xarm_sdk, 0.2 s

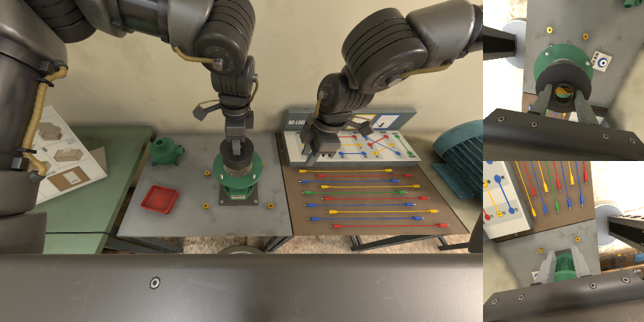R 407 -198 281, 0 0 -100, -100 0 0, 30. L 444 14 296, 0 0 -100, 100 1 0, 43. Base. Head 0 55. Camera 123 0 667, 57 0 -82, 0 -100 0
right.set_servo_cartesian([407.0, -197.7, 280.6, 179.8, 0.0, -90.0])
right.set_gripper_position(233)
left.set_servo_cartesian([443.7, 13.7, 295.8, 179.9, 0.1, 90.3])
left.set_gripper_position(333)
base.move(0.0, 0.0, 0.0)
head.move(-0.1, 55.0)

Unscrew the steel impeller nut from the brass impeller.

right.set_servo_cartesian([411.2, -168.0, 282.4, 179.8, 0.0, -94.0])
left.set_servo_cartesian([450.9, 37.5, 335.7, 179.9, 0.2, 90.2])
left.set_gripper_position(257)
